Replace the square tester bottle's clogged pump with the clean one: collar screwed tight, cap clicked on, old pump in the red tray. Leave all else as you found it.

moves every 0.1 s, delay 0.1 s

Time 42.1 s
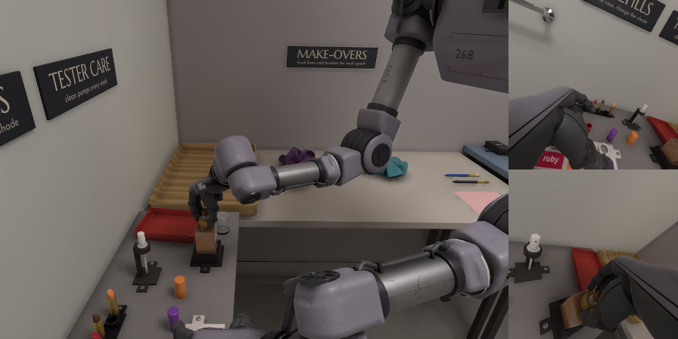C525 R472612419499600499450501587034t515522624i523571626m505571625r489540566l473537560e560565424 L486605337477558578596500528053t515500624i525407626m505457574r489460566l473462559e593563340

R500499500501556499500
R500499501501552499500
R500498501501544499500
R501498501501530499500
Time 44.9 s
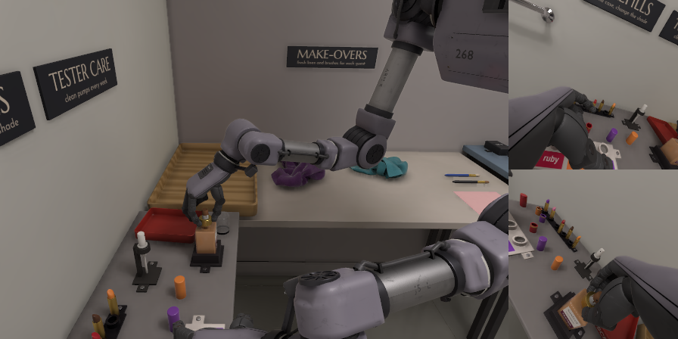C525 R473612419499600501415500447023t515527624i522564625m505565625r488542556l472539552e568574454 L486605336477558578596500528053t515500624i525407626m505457574r489460566l473462559e592563340

R499500501499444499500r500501500l500501499
R499500501499445499500
R500500501499444498500
R499500501499445498500
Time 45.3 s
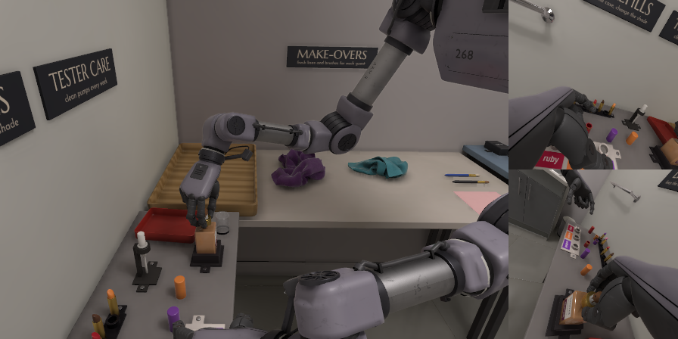C525 R473612419499600501468501405023t515527624i522564625m505565625r488543556l472540551e556568461 L486605337477558578596500528053t515500624i525407626m505457574r489460566l473462559e593563340

R499500501499445498500
R500500500500447499500
R501500500500452499500
R501500500500462499500
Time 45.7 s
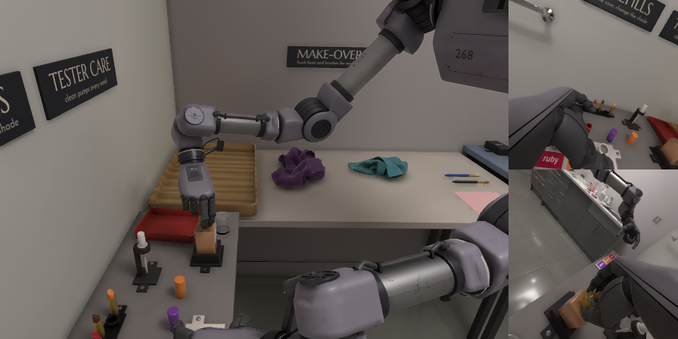C525 R472611419499600500551501414023t515527624i522564625m505565625r488543556l472540551e534554448 L486605337477558578596500528053t515500624i525407626m505457574r489460566l473462559e593563340

R501500500500479498500
Rt499513497
R500500500501499499500
hold
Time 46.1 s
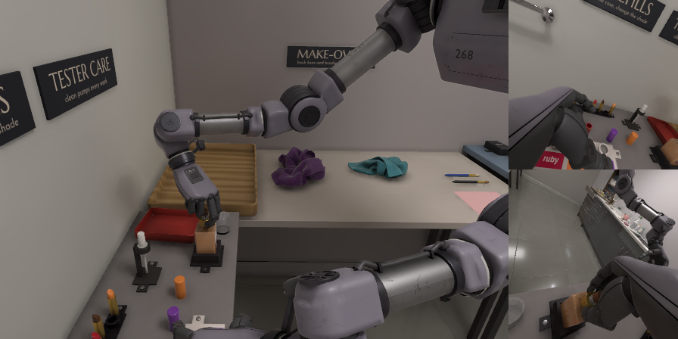C525 R473611419500600499572500430023t515527624i522564625m505565625r488543556l472540551e530549444 L486605337477558578596500528053t515500624i525407626m505457574r489460566l473462559e592563340

R500500499
Rt500510497i500494498m500495498
Rt500503499i500498499m500498499
R499500500500502500500t500499500i500501500m500501500
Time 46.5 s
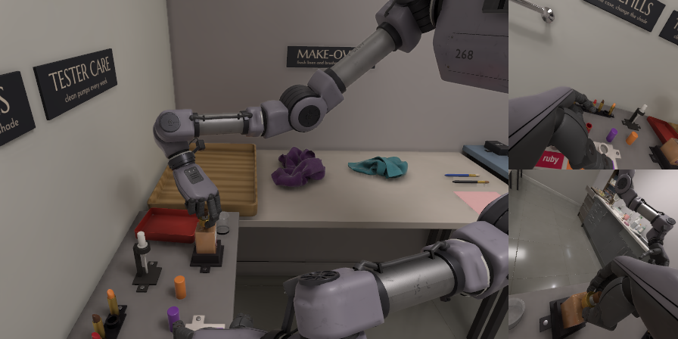C525 R473611419500600500571500430023t514527624i522564625m505565625r488543556l472540551e530548443 L486605337477558579596500528053t515500624i525407626m505457574r489460566l473462559e592563340

R499500500500506500500
R500500500500513500500i500501500m500501500
R500501500500529500500t500499500i500501500m500501500
R500501500500546500500t500497500i500503500m500503500
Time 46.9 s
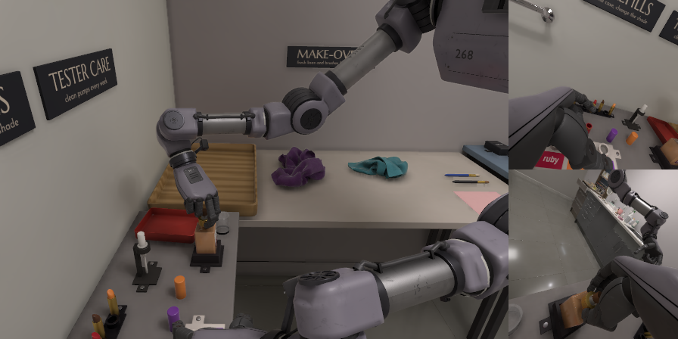C525 R472611419500600501561500421027t514525624i522566625m505567625r488543556l472540551e531551445 L486604336477558578596500528053t515500624i525407626m505457574r489460566l473462559e592563340

R501501500500554500500t500496500i500505500m500504500
R501500499499557501500t500497500
R500500499499556501500t500499500i500503500r500500501l500500501
R500500499499557501500i500501500r500498505l500499504
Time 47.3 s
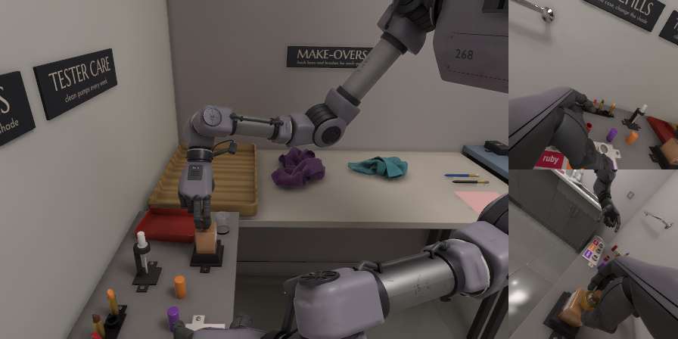C525 R472611419500600501481501402035t514522624i523571625m505571625r488543556l472540551e552566461 L486605337477557579596500528053t515500624i525407626m505457574r489460566l473462559e592563340

R500500499499558501500t501501500r500499505l500499504
R500500499500556501500r500499505l500499505
R499500499500556501500r500499505l500499504
R499500499501557501500r500499504l500499504
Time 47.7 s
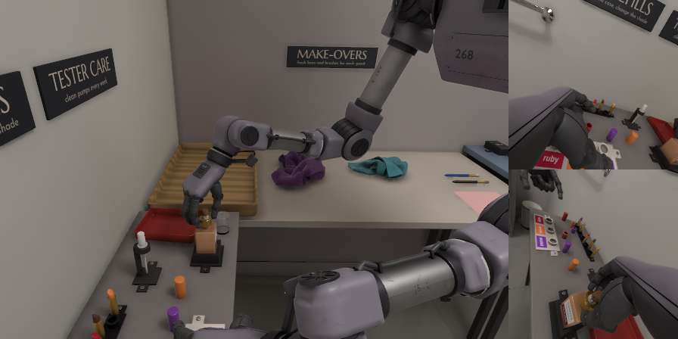C525 R472611419501600500421500439034t515522624i523572625m505571625r489541562l473539556e565573457 L486605337477558579596500528053t515500624i525407626m505457574r489460566l473462559e592563340

R499501500501556500500r500499503
R499501500501557500500
R499500500501557501500
R500500499502557500500
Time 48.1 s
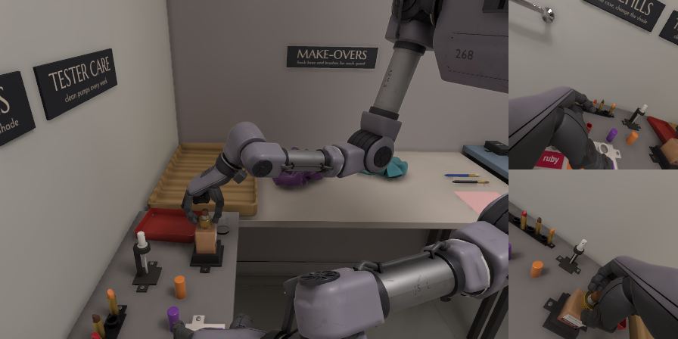C525 R472611419500600498403501524034t515523624i523572625m505571625r489540566l473538559e573573436 L486605337477558578596500528053t515500624i525407626m505457574r489460566l473462559e592563340

R500500499502556500500
R499499500502556500500
R499499500501557500500
R499499500501557499500
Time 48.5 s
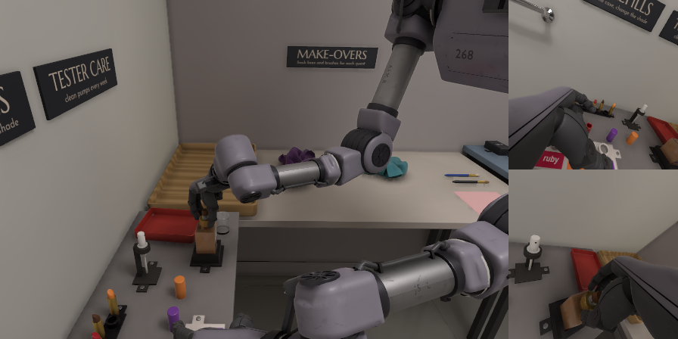C525 R472612419499600499450501586034t515523624i523572625m505571625r489540566l473538559e562566425 L486605337477558578596500528053t515500624i525407626m505457574r489460566l473462559e593563340

R500499500501557499500
R500499500501555499500
R501499501501547499500
R500498501501538499500
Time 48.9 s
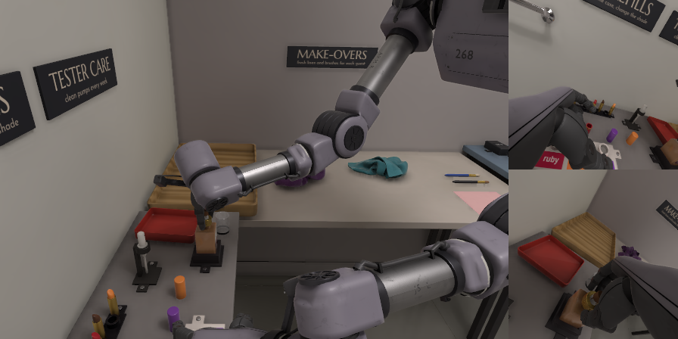C525 R472612419499600500523501597034t515523624i523572625m505571625r489540566l473538559e543552419 L486605337477558578596500528053t515500624i525407626m505457574r489460566l473462559e593563340

R501498501501522498500
hold
R501500500500501499500
hold
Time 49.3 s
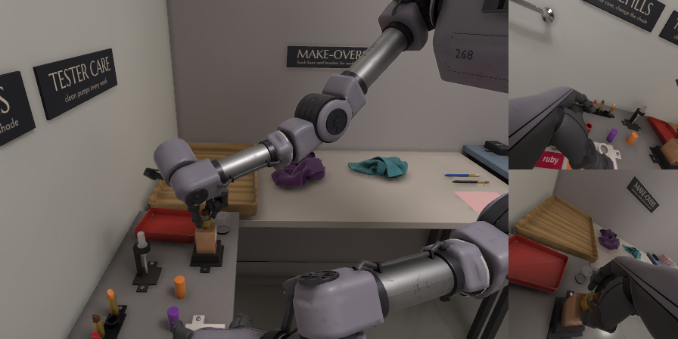C525 R472611419500600500542500591034t515523624i523572625m505571625r489540566l473538559e537547418 L486605337477558578596500528053t515500624i525407626m505457574r489460566l473462559e592563340

Rt500502500i500498500m500498500
R500500500500499500500t500505500i500495500m500495500
Rm500495500
R501500499500497500500t500501500i500495500m500495500
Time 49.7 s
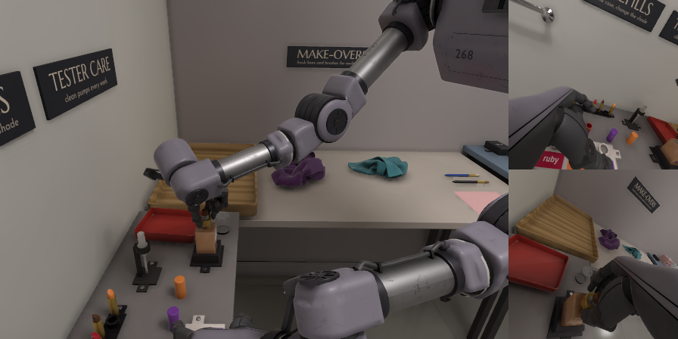C525 R472611419500600500541500591028t515525624i522568625m505568625r489540566l473538559e537547418 L486605337477558578596500528053t515500624i525407626m505457574r489460566l473462559e592563340

R500500499500494500500t500499500i500495500m500499500
R500500500500487500500i499495500
R500500500500479500500t500503499i500499499m500498499
R500501499500465500500t500509498i500497498m500495498r500500499l500500499
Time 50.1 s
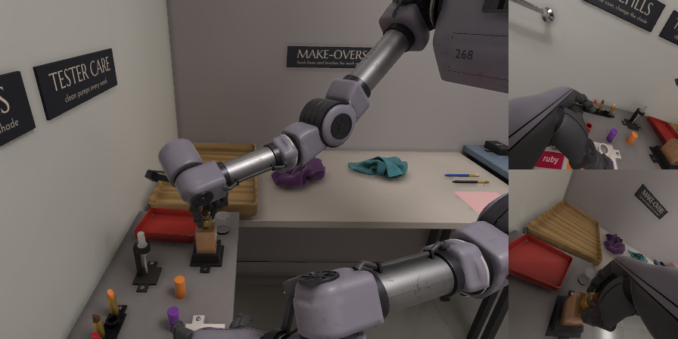C525 R472611419500600500524500597026t515525624i522564626m505566625r489540566l473538559e542551419 L486605337477558578596500528053t515500624i525407626m505457574r489460566l473462559e592563340

R500501499500452500500t501513497i500495498m500493498r500500497l500500497
R501500499500446500500t501514496i499493498m500492497
R501500500500446500500t501513497r500500497l500500498
R500500500500446501500r500500497l500500498
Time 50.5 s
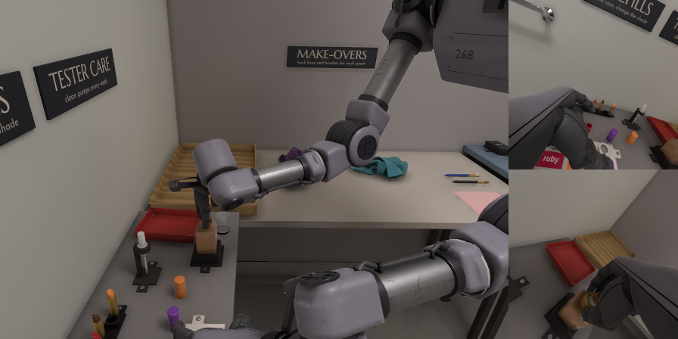C525 R472611419501600500454500589023t516527624i522564625m505565625r489540563l473538556e560565423 L486605336477558579596500528053t515500624i525407626m505457574r489460566l473462559e592563340

R500500500500445501500l500500498
R501500500500444501500m500493498r500500497l500500498
R500500500500446500500
R500500501499446500500t500514497r500501497l500501498
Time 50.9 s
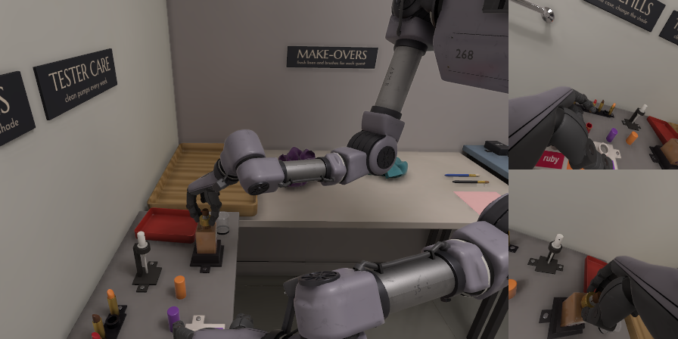C525 R472611419500600501409500541023t516527624i522564625m505565625r489540559l473538554e571571431 L486605336477558579596500528053t515500624i525407626m505457574r489460566l473462559e592563340

R500500501499445500500
R500500501499445500500
R500500500499444500500r500501499l500501498
R500500500499445500500
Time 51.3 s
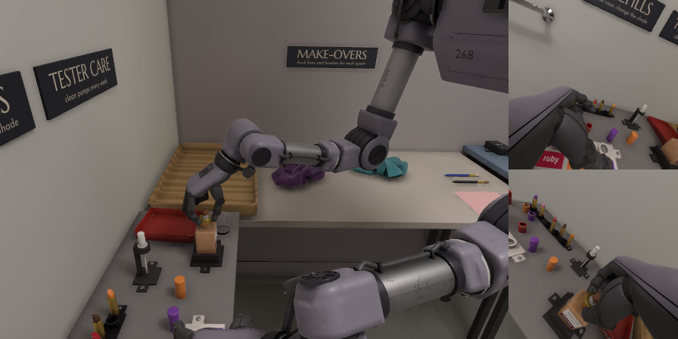C525 R472611419500600501410501456023t515527624i522564625m505565625r488541557l472539552e571574450 L486605336477558578596500528053t515500624i525407626m505457574r489460566l473462559e592563340

R500500500499444499500
R499500501499444499500r500501499l500501500
R499499501499446499500
R499499501499445499500
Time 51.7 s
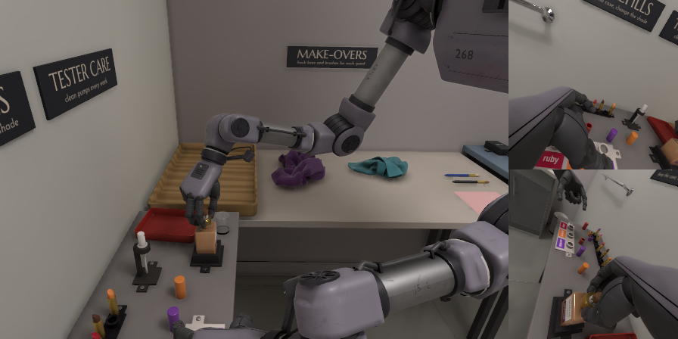C525 R473611419499600502467501406023t515527624i522564625m505565625r488543556l472540551e556568461 L486605337477558578596500528053t515500624i525407626m505457574r489460566l473462559e593563340

R499500501499444498500
R499499501499445498500
R500499500499447499500
R500499500500454499500
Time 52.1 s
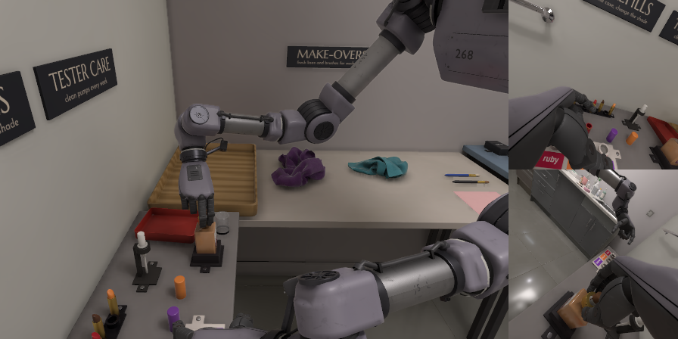C525 R472611419499600500543501410023t515527624i522564625m505565625r488543556l472541551e538557452 L486605337477558578596500528053t515500624i525407626m505457574r489460566l473462559e593563340

R500499499500464499500
R501496499500479499500
R501494500501492499500
hold
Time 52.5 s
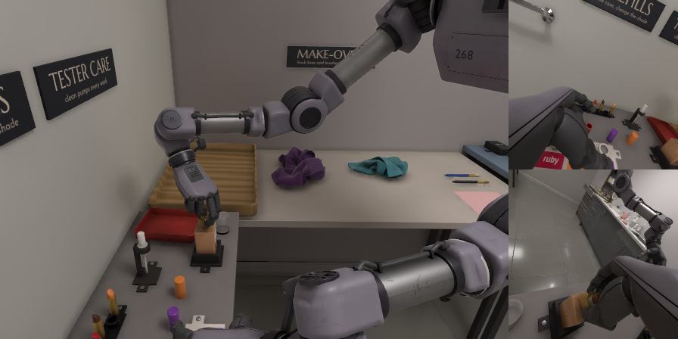C525 R473610419499600500571500429023t515527624i522564625m505565625r488543556l472541551e531549444 L486605337477558578596500528053t515500624i525407626m505457574r489460566l473462559e592563340

hold
hold
R500499500
hold
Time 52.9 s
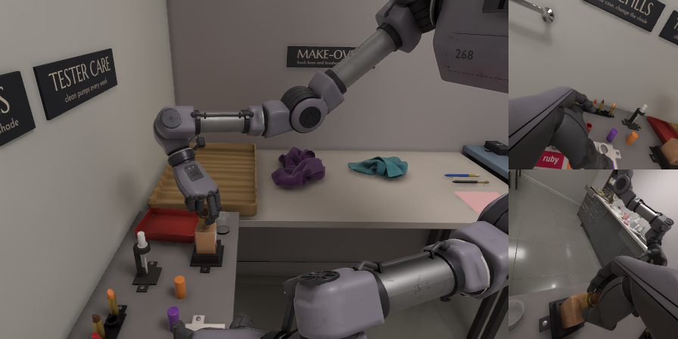C525 R473609419500600501571501429023t515527624i522564625m505565625r488543556l472541551e530549444 L486605337477558578596500528053t515500624i525407626m505457574r489460566l473462559e592563340

R499500500t501510497i500496499m500494497
R500503500t500504499i500499500m500498499
R500505500t500499500i500501500m500501500
R500504500500501500500
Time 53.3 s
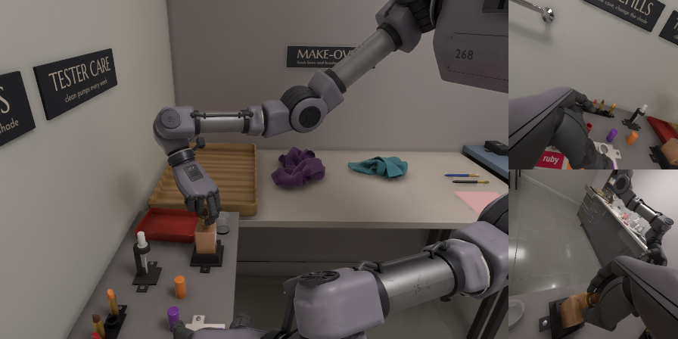C525 R473610419500600501571500429025t515526624i522565625m505566625r488543556l472541551e530549444 L486605337477558578596500528053t515500624i525407626m505457574r489460566l473462559e592563340

R499502500500503500500t500499500i500501500m500501500
R499500500500507500500t500499500
R500500500500514500500t500497500i500503500m500503500
R500500500500530500500t500497500i500504500m500503500
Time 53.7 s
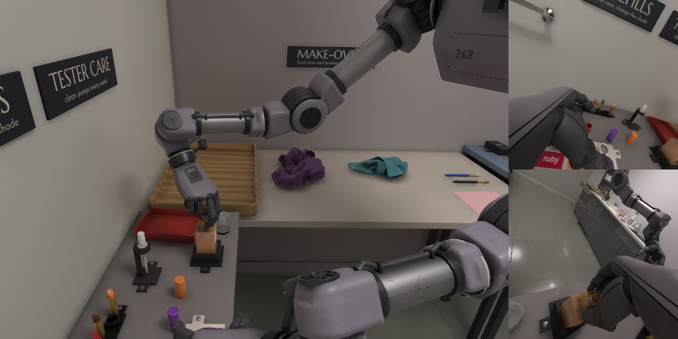C525 R472611419500600501563501422029t515524624i522567625m505568625r488543556l472541551e532551446 L486605336477558578596500528053t515500624i525407626m505457574r489460566l473462559e592563340

R500501500500546501500
R501501500499555501500
R501500499499556500500m500501500r500499502l500499502
R500500499499557500500r500499505l500499504
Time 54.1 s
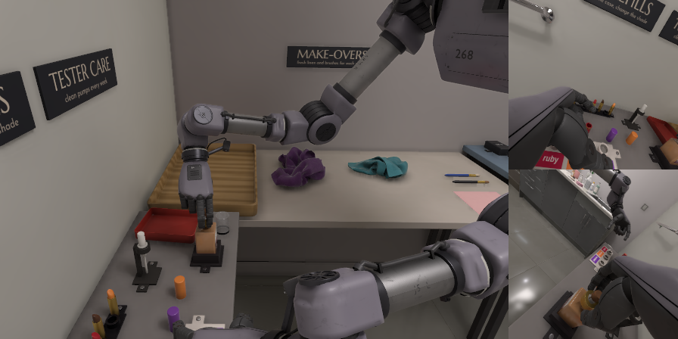C525 R472611419500600501497501400033t515522624i523570625m505571626r488542556l472540551e548564459 L486605337477557579596500528053t515500624i525407626m505457574r489460566l473462559e592563340

R500500498499556501500r500499506l500499504
R500501499499556501500i500501500r500499506l500499504
R500500499500556501500r500499505l500499504
R499500500500556501500r500499504l500499503
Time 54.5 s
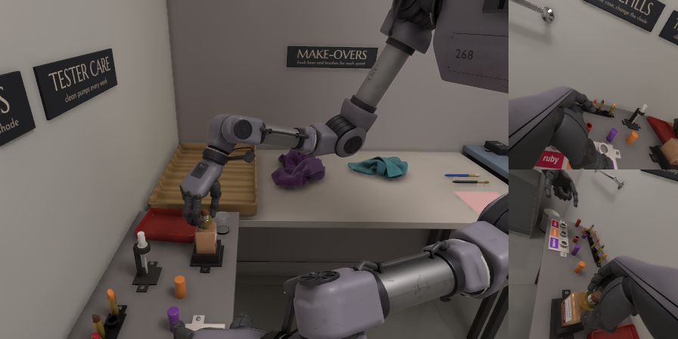C525 R472611419501600500427501432034t515522624i523571625m505571626r489541564l473539557e565572457 L486605337477558579596500528053t515500624i525407626m505457574r489460566l473462559e592563340

R499500499500557501500l500499502
R500501500501556501500
R500500499502556500500t500501500
R499500499502556500500
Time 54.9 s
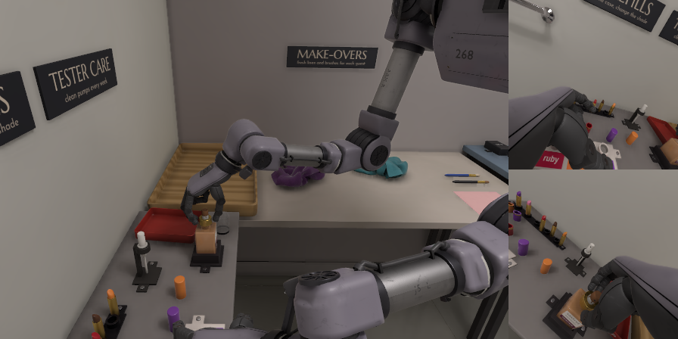C525 R472611419501600499400501505034t515522624i523571625m505571626r489540566l473538559e574574440 L486605337477558578596500528053t515500624i525407626m505457574r489460566l473462559e592563340

R499499499501557501500
R499499500501556501500
R500500500501556500500
R499500499501557499500
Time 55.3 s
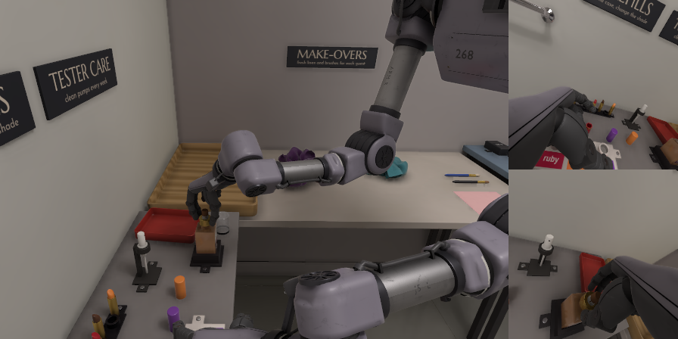C525 R472611419500600498434501575034t515523624i523571625m505571626r489540566l473538559e566569427 L486605337477558578596500528053t515500624i525407626m505457574r489460566l473462559e593563340

R499499499502557499500
R500498500502556499500
R501498501501554499500
R501499501501547499500
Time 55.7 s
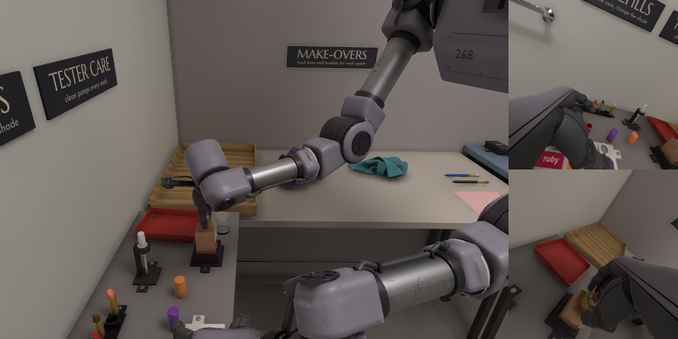C525 R472611419499600499507501600034t515523624i523571625m505571626r489540566l473538559e548556420 L486605336477558578596500528053t515500624i525407626m505457574r489460566l473462559e593563340

R500498501501538499500
R501498500500522499500
R501499500500508499500
hold
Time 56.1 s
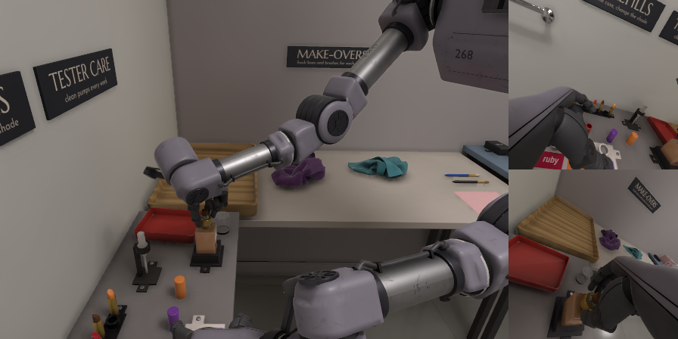C525 R472611419500600500542500591034t515523624i523571625m505571626r489540566l473538559e538547418 L486605337477558578596500528053t515500624i525407626m505457574r489460566l473462559e592563340

R500500500
hold
hold
Rt500503500i500497500m500496500
R499500500500499500500t500505500i500496500m500494500
